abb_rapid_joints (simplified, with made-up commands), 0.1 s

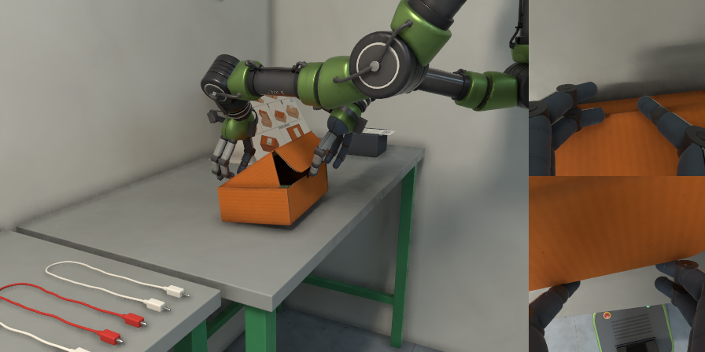R joints -27 -11 114 23 -64 115, 446 -25 112, 38 -6 -92, -15 -99 0, 76, tips 0 -47 146, 12 47 146, -12 47 147. L joints -12 28 61 41 -82 81, 648 24 86, 20 -5 -98, -23 -97 1, 36, tips 0 30 146, 12 -28 147, -12 -18 138. Torso joints 710. Base. Camera 153 982 387, 38 -88 -28, -92 -40 -1
T_ROB_R: MoveAbsJ [-27.1,-11.3,114.3,22.6,-64.0,115.0], v10, fine, tool0;
T_ROB_R: g_MoveTo 76.4;
T_ROB_R: Set_thumb [0.0,-46.9,145.6];
T_ROB_R: Set_index [11.5,46.5,146.3];
T_ROB_R: Set_middle [-11.5,46.7,147.0];
T_ROB_L: MoveAbsJ [-12.1,28.5,61.4,41.2,-81.7,81.2], v10, fine, tool0;
T_ROB_L: g_MoveTo 36.0;
T_ROB_L: Set_thumb [0.0,30.0,146.1];
T_ROB_L: Set_index [11.5,-27.8,146.5];
T_ROB_L: Set_middle [-11.5,-18.4,137.6];
Set_torso [710.2];
Set_base [0.0,0.0,0.0];

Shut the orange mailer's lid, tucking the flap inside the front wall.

T_ROB_R: MoveAbsJ [-26.8,-9.6,110.1,20.4,-56.6,110.6], v200, fine, tool0;
T_ROB_R: g_MoveTo 77.2;
T_ROB_R: Set_thumb [0.0,-48.0,145.8];
T_ROB_R: Set_middle [-11.5,46.6,147.0];
T_ROB_L: MoveAbsJ [-11.7,28.0,57.8,43.2,-80.2,77.8], v200, fine, tool0;
T_ROB_L: g_MoveTo 41.3;
T_ROB_L: Set_thumb [0.0,27.8,145.6];
T_ROB_L: Set_index [11.5,-27.8,146.9];
T_ROB_L: Set_middle [-11.5,-34.9,151.6];
Set_torso [708.2];
Set_base [-0.1,0.0,0.0];
